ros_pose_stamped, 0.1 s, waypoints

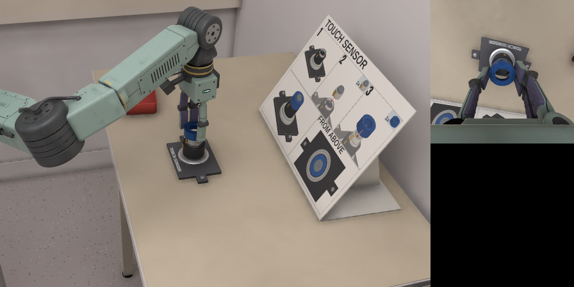R 720 22 94, 0 1 -100, -54 84 1, 48. Base. Camera 784 -1052 874, -1 79 -61, 100 6 6
pose: {position: {x: 0.7195, y: 0.0220, z: 0.0940}, orientation: {x: 0.279, y: -0.960, z: -0.003, w: 0.000}}
gripper: {position: 0.0482}
base: {forward: 0.0000, left: 0.0000, turn_left: 0.000}

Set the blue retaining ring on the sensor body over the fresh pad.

pose: {position: {x: 0.7183, y: 0.0217, z: 0.0829}, orientation: {x: 0.279, y: -0.960, z: -0.003, w: 0.000}}
gripper: {position: 0.0386}
base: {forward: 0.0001, left: 0.0001, turn_left: 0.000}
